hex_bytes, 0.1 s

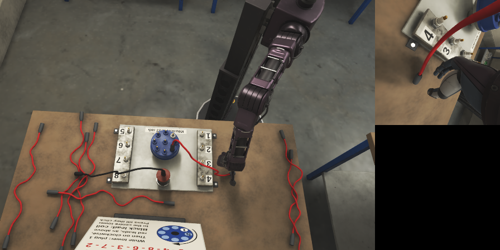R 289 1184 388, 59 79 13, -76 50 40, 34, tips 12 16 105, 20 62 105, 5 63 106, -8 33 56, -18 33 50. Base. Camera 2069, 7 90 44, 100 -8 0

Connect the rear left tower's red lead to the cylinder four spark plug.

7FD8058077F9802809933800800800800800800800800800800800800800800800800800800
